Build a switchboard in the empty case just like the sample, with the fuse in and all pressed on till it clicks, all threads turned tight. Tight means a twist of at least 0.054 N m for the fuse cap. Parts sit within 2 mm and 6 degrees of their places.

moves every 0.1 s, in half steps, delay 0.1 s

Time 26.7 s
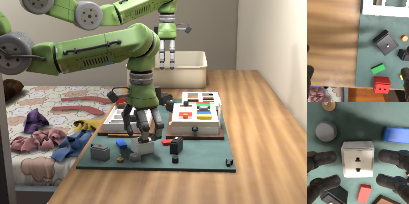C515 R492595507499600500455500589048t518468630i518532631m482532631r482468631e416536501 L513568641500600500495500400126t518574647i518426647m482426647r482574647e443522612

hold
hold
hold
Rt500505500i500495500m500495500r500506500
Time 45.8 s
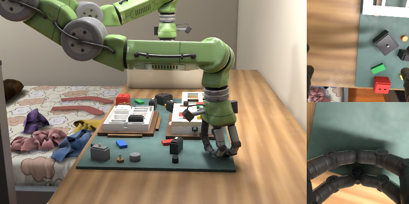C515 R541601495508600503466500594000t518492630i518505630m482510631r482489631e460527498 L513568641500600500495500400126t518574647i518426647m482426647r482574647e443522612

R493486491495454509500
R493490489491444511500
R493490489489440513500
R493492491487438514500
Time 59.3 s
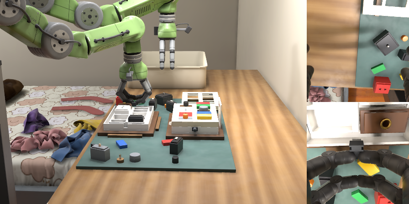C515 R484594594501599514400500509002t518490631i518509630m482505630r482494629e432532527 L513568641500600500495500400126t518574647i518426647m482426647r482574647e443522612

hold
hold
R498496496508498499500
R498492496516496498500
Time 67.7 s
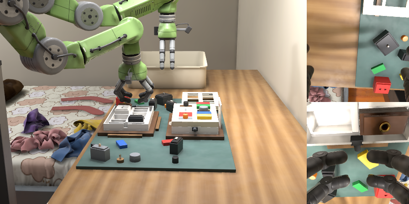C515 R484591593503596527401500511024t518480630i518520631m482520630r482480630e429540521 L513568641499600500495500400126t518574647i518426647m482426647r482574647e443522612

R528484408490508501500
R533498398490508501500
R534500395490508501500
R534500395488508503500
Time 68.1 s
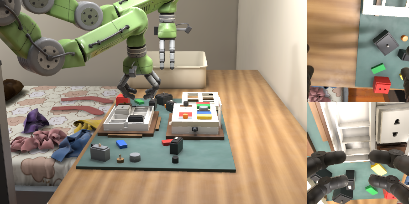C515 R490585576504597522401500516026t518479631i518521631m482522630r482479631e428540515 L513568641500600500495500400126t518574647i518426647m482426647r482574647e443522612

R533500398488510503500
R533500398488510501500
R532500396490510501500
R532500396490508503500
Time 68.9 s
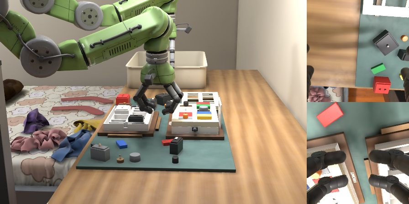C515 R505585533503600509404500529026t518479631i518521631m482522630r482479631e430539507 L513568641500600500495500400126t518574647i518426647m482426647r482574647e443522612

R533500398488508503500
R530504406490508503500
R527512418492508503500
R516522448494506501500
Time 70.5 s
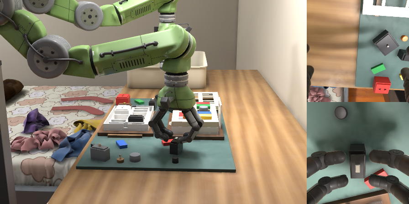C515 R514596506499600499407500536026t518479631i518521631m482522630r482479631e438538502 L513568641500600500495500400126t518574647i518426647m482426647r482574647e443522612

hold
hold
hold
Rt500507500i500494500m500495500r500505500
Ri500489500m500489500r500511500
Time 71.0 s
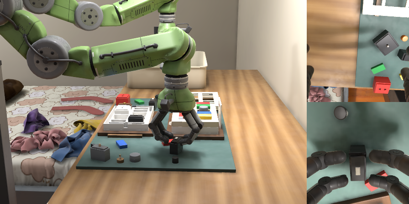C515 R514597505500600499407500536026t518479631i518521631m482522630r482479631e437539502 L513568641500600500495500400126t518574647i518426647m482426647r482574647e443522612

Ri500493500
Rt500503500i500495500m500495500r500505500
Rt500500498i500497498m500497498r500503498
Rt500503497i500492495m500492495r500508495
R498502500t500506495i500487492m500488492r500513492
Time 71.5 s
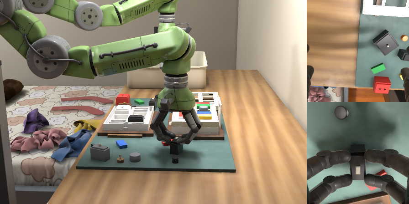C515 R514597505500600499407500536016t518484632i518516632m482516632r482484632e437539502 L513568641500600500495500400126t518574647i518426647m482426647r482574647e443522612

Rm500487493r500514492
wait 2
R498498498
R498494498
R498486498
R498476500
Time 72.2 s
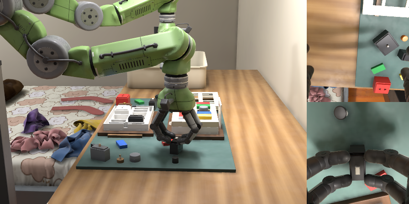C515 R514597505500600499407500536016t518484631i518516631m482516631r482484631e437539502 L513568641499600500495500400126t518574647i518426647m482426647r482574647e443522612

R495454507500504500500
R492426517500510500500
R483426542500524500500
R470454576500542500500
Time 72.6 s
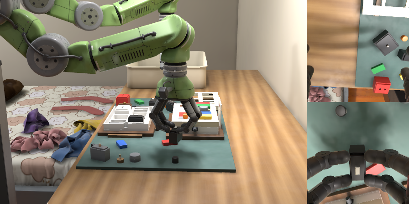C515 R514587507500600499408500539016t518484631i518516631m482516631r482484631e437537503 L513568641499600500495500400126t518574647i518426647m482426647r482574647e443522612

R461484601500554502500
R458496607502560502500
R456498608502560500500
R456500608502560500500
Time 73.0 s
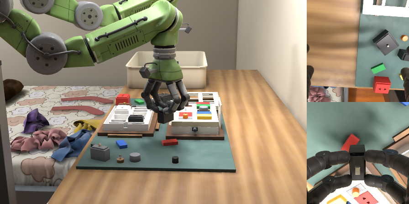C515 R507581525500600499427501568016t518484631i518516631m482516631r482484631e434537507 L513568641499600500495500400126t518574647i518426647m482426647r482574647e443522612

R456500608502560502500
R458498607502562502500
R458498607502560500500
R458498607502560500500
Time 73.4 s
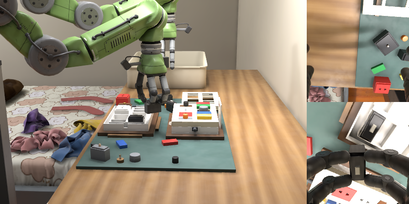C515 R498582548500600499463501593016t518484631i518516631m482516631r482484631e432539513 L513568641499600500495500400126t518574647i518426647m482426647r482574647e443522612

R459502599502556500500
R465508582502548500500
R476516557502532500500
R489524525
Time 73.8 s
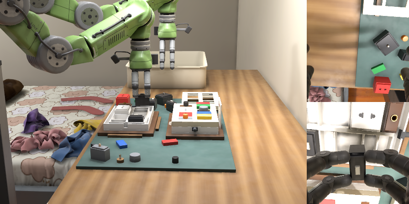C515 R490582568500600499502501600016t518484631i518516631m482516631r482484631e433540521 L513568641499600500495500400126t518574647i518426647m482426647r482574647e443522612

R496524504502504500500
hold
R498502498t500506497m500487492r500515491
R498498498502500500500
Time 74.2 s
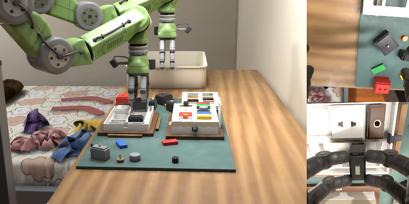C515 R489587572500600499509501600016t518484631i518516631m482516631r482484631e432540522 L513568641500600500495500400126t518574647i518426647m482426647r482574647e443522612

hold
hold
R498502498
R496508498
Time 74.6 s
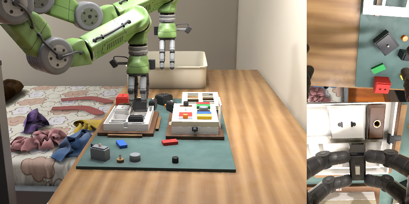C515 R488587572500600500509500600016t518484631i518515631m482516631r482484631e432541522 L513568641500600500495500400126t518574647i518426647m482426647r482574647e443522612

R496508498
R498508498
R500510498
R498514498
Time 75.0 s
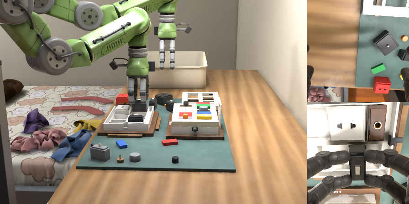C515 R488589572500600500509500600016t518484631i518515631m482516631r482484631e432541521 L513568641500600500495500400126t518574647i518426647m482426647r482574647e443522612

R498516498
R498518498
hold
hold
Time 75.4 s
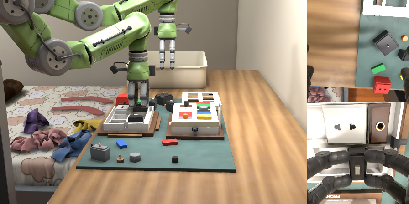C515 R488592572500600500509500600016t518483631i518515631m482516631r482484631e432542521 L513568641500600500495500400126t518574647i518426647m482426647r482574647e443522612

hold
Rt500503499i500493497m500493496r500508496
Rt500499500i500499500m500499500r500501500
R498500498i500501500m500501500r500499500
Rt500498500i500502500m500502500r500498500
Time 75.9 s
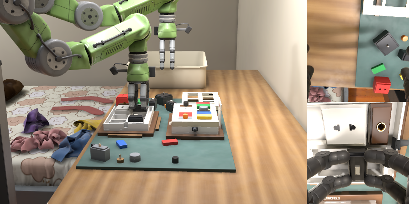C515 R488593572500600500509500600016t518483631i518515631m482516631r482484631e431542521 L513568641500600500495500400126t518574647i518426647m482426647r482574647e443522612

Rt500497500i500503500m500503500r500497500
Rt500497500i500505500m500504500r500496500
Ri500503500
Rr500499500
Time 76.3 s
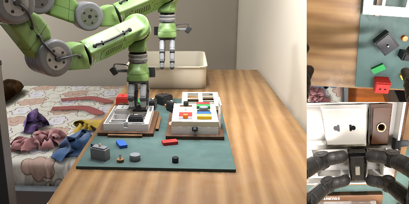C515 R488593572500600500509500600022t518480631i518518631m482518631r482481631e431542521 L513568641500600500495500400126t518574647i518426647m482426647r482574647e443522612

Rr500500499
Ri500500499
Rt500501500
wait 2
R498482498t500498500i500502500m500501500r500499500
R498460498t500498500
R497430492500502500500r500499500
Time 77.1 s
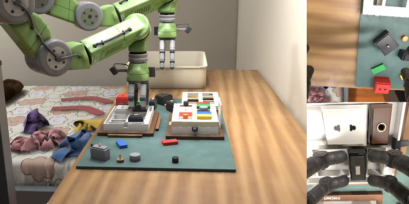C515 R488592572500600500509500600024t518480631i518520630m482520631r482480631e431542521 L513568641499600500495500400126t518574647i518426647m482426647r482574647e443522612

R498412478500504500500r500499500
R500428444500510500500
R500460409500514502500
R499484387498516502500
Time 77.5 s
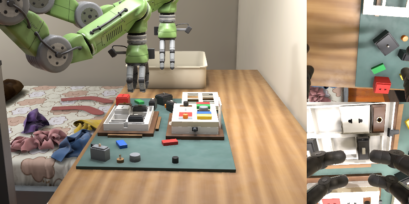C515 R488577567501600501512499599027t518478631i518522630m482521631r482479631e432539520 L513568641499600500495500400126t518574647i518426647m482426647r482574647e443522612

R499494381498518500500
R499500381498520500500
R501500381498518500500
R501502381498518502500
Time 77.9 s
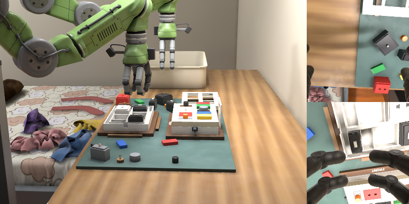C515 R489574543501600501524499597027t518478631i518522630m482521631r482478631e425540509 L513568641499600500495500400126t518574647i518426647m482426647r482574647e444522612

R499502381498518502500
R499502381498518500500
R499500381498518500500
R499500381496518500500
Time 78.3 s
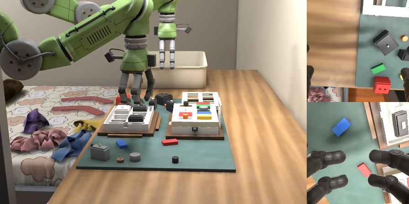C515 R489575519500600501536499593027t518478631i518522630m482521631r482478631e419540503 L513568641499600500495500400126t518574647i518426647m482426647r482574647e444522612

R500500389496518500500
R498500414498514500500
R497500442498510500500
R497502470
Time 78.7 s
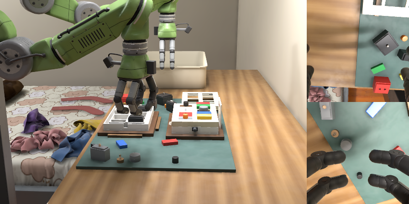C515 R490574498500600501547499588027t518478631i518522630m482521631r482478631e417539500 L513568641500600500495500400126t518574647i518426647m482426647r482574647e444522612

hold
hold
hold
hold
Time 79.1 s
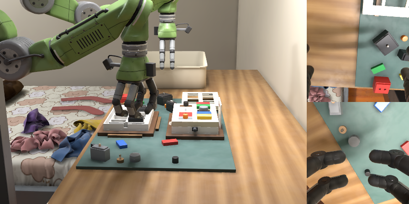C515 R489575494500600500549500587027t518478631i518522630m482521631r482478631e417539500 L513568641500600500495500400126t518574647i518426647m482426647r482574647e444522612

B499500500
B490500500
B475500500
B461500500
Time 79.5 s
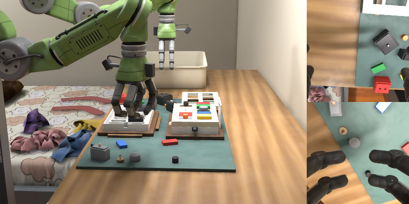C515 R488575494499600500549500587027t518478631i518522630m482521631r482478631e416539500 L512569641499600500495500400126t518574647i518426647m482426647r482574647e442522612

B454500500
B454500500
B464500500
B482500500
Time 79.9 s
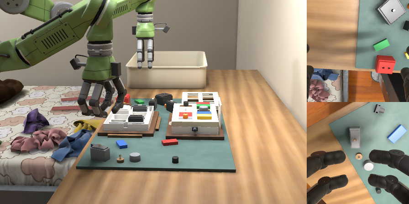C515 R467574495501600500549500587027t518478631i518522630m482521631r482478631e398539501 L490567642500600500495500400126t518574647i518426647m482426647r482574647e424522613

hold
hold
hold
hold
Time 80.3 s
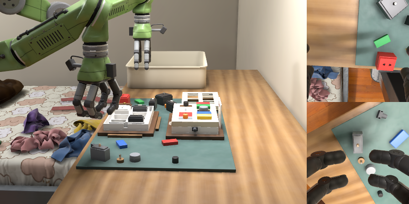C515 R467575495499600500549500587027t518478631i518522630m482521631r482478631e395539501 L491569642499600500495500400126t518574647i518426647m482426647r482574647e421522613

hold
hold
hold
hold
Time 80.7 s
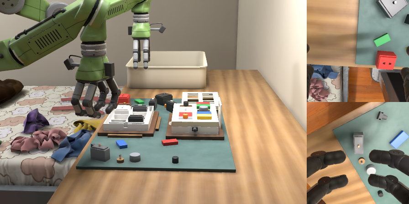C515 R465574495500600500549500587027t518478631i518522630m482521631r482478631e394539501 L489568642500600500495500400126t518574647i518426647m482426647r482574647e420522613

hold
hold
R498514500
R494530503e492512501
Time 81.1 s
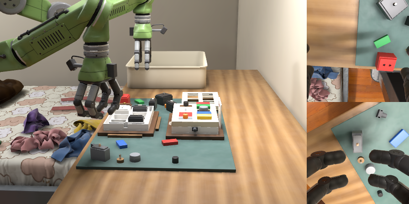C515 R467575495500600500549500587027t518478631i518522630m482521631r482478631e394539501 L490569642499600500495500400126t518574647i518426647m482426647r482574647e420522613

R494548503
R496560502
R500556500
R500542500
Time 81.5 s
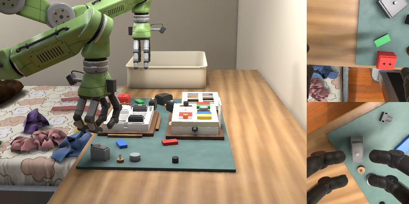C515 R466586496499600500549500587027t518478631i518522630m482521631r482478631e392543501 L490568642500600500495500400126t518574647i518426647m482426647r482574647e420522613

R500522498
hold
hold
R496498500
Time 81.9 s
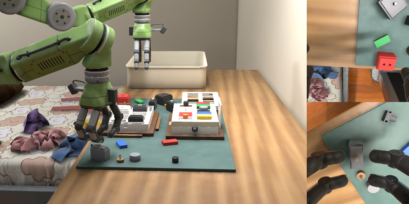C515 R466590496500600500549500587027t518478631i518522630m482521631r482478631e391544501 L490568642499600500495500400126t518574647i518426647m482426647r482574647e420522613

hold
R498506498
R496514496500498500500
R496524496
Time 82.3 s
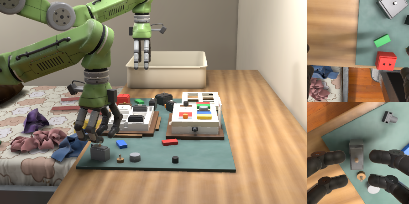C515 R466591496500600500549500587027t518478631i518522630m482521631r482478631e391544501 L490568642500600500495500400126t518574647i518426647m482426647r482574647e420522613

R496528498
R498524498
R498516498
R498508500
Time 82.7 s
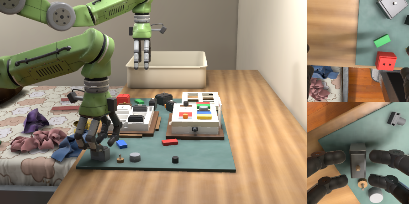C515 R466596495500600500548500588027t518478631i518522630m482521631r482478631e390545501 L490568642500600500495500400126t518574647i518426647m482426647r482574647e420522613

hold
hold
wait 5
Rt500506500i500495500m500494500r500506500
Rt500511500i500489500m500489500r500511500
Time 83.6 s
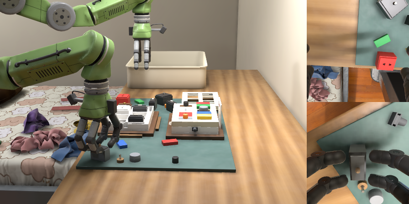C515 R466597495500600500548500588027t518478631i518521630m482521631r482479631e390546501 L490568642500600500495500400126t518574647i518426647m482426647r482574647e420522613

Rt500502499i500497499m500497498r500503499
Rt500499500i500499500m500498500r500501500
Rt500500497i500496497m500495497r500505497
Rt500503498i500493497m500492497r500507497
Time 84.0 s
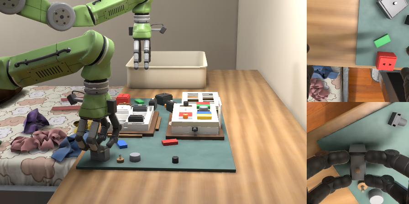C515 R466597495500600500548500588017t518483631i518516630m482516631r482483631e390546501 L490568642500600500495500400126t518574647i518426647m482426647r482574647e420522613

Ri500493497m500492496r500508496
Rt500504498i500493497m500491496r500509496
Ri500492496r500510495
Rt500505498i500491496m500490495r500511495
R496498500t500506497i500490495m500489494r500512494
R496494500m500488494
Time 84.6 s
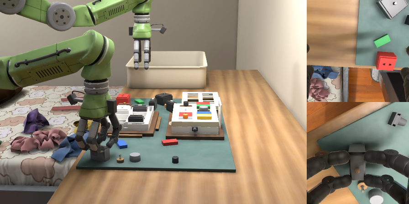C515 R466597495500600500548500588016t518483630i518515630m482515631r482483631e390546501 L490568642500600500495500400126t518574647i518426647m482426647r482574647e420522613

R498486498t500507496i500489494m500487493r500513493
R500474498i500488494r500514493
R499456510500498500500
R503434528500494500500
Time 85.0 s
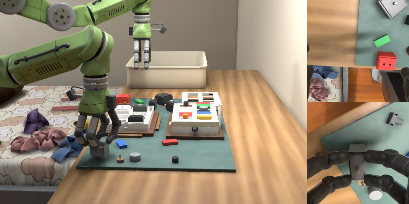C515 R466593496500600500548500588016t518483630i518515630m482515631r482483631e390545501 L490568642499600500495500400126t518574647i518426647m482426647r482574647e420522613

R507438558500486500500
R510466589500478500500
R512490609500474502500
R515500613502474502500
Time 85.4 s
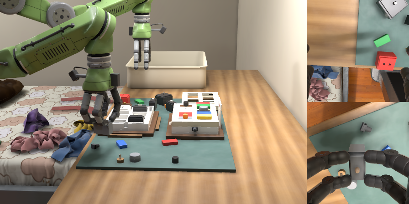C515 R467584510500600499538501593016t518483630i518515630m482515631r482483631e393543502 L490568642500600500495500400126t518574647i518426647m482426647r482574647e420522613

R515500615502474500500
R513500615502474500500
R512498609502474500500
R512498603502476500500
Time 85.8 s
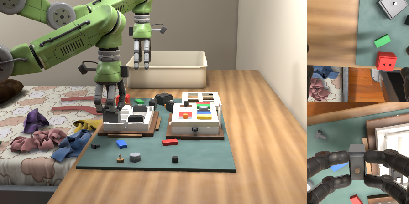C515 R471584534500600499520501598016t518483630i518515630m482515631r482483631e400542507 L490568642499600500495500400126t518574647i518426647m482426647r482574647e420522613

R509506579502480500500
R505518542
R502522514504496500500
hold
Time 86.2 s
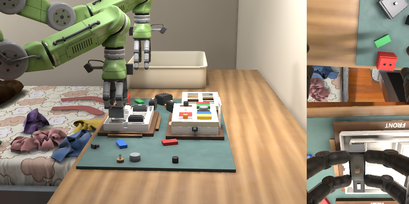C515 R472586548499600499509501600016t518483630i518515630m482515631r482483631e406541513 L490568642500600500495500400126t518574647i518426647m482426647r482574647e420522613

hold
hold
hold
R500500498500500498500
R500502498
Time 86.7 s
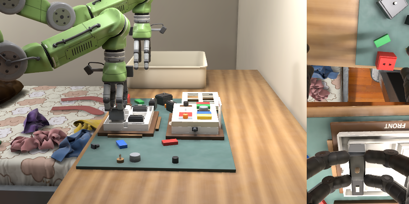C515 R472587548500600500508500600016t518483630i518515630m482515631r482483631e406542513 L490568642500600500495500400126t518574647i518426647m482426647r482574647e420522613

R500504498
R502504498
R502506498
R502508498
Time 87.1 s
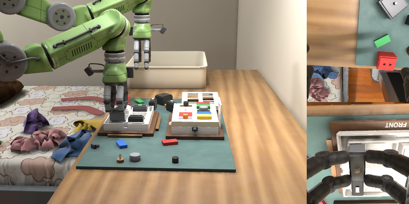C515 R473588548500600500508500600016t518483630i518515630m482515631r482483631e406542513 L490568642499600500495500400126t518574647i518426647m482426647r482574647e420522613

R500510498
R498514498
R498522498
R500520498
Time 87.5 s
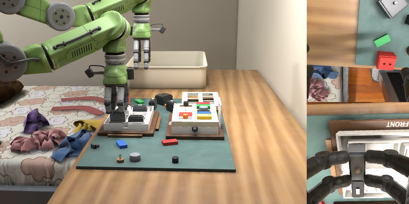C515 R473590547500600500508500600016t518483630i518515630m482515631r482483631e406543512 L490568642500600500495500400126t518574647i518426647m482426647r482574647e420522613

R498510498
R498502498
L496498498
hold
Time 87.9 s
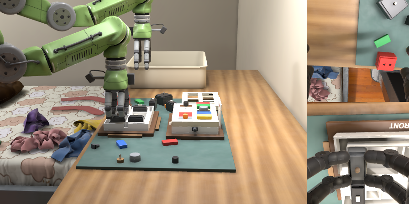C515 R473593547500600500508500600016t518483630i518515630m482515631r482483631e405543512 L490568642499600500495500400126t518574647i518426647m482426647r482574647e420522613

Rt500505497i500491495m500490495r500511494
Rt500502499i500497498m500496498r500504498
Rt500499500i500501500m500501500r500499500
Rt500498500
Rt500497500i500502500m500503500r500498500
Ri500504500m500504500r500497500
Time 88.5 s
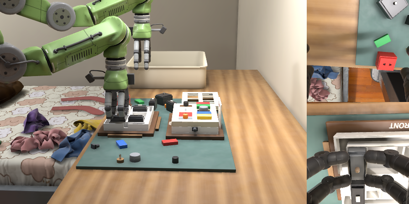C515 R473593547500600500508500600018t518482630i518516630m482516631r482483631e405543512 L490568642500600500495500400126t518574647i518426647m482426647r482574647e420522613

hold
hold
hold
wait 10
R498482498 L495500494500510500500t500494500i500506500m500506500r500494500
